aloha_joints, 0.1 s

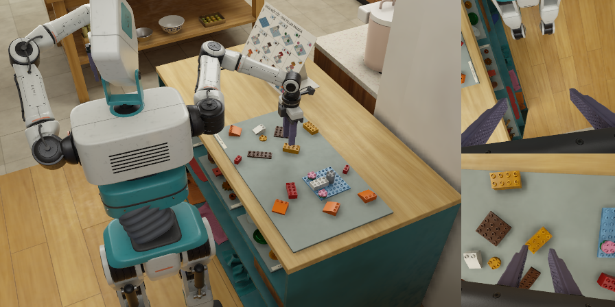R joints 97 15 104 108 88 73 -31, 208 -592 877, -1 0 -100, -100 0 1, 42. L joints 128 6 -100 72 -53 97 -116, 440 -6 1171, 0 0 -100, 0 100 0, 128. Torso joints 370. Base. Camera -1179 69 2165, 71 -22 -67, -32 -95 -3
[2.228, 0.105, -1.745, 1.248, -0.922, 1.694, -2.017, 1.00, 1.688, 0.255, 1.821, 1.889, 1.541, 1.267, -0.549, 0.33, 0.370, 0.000, 0.000, 0.000]

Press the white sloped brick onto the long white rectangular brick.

[2.228, 0.106, -1.745, 1.249, -0.922, 1.693, -2.017, 1.00, 1.685, 0.145, 1.851, 1.861, 1.547, 1.252, -0.464, 0.33, 0.370, 0.000, 0.000, 0.000]
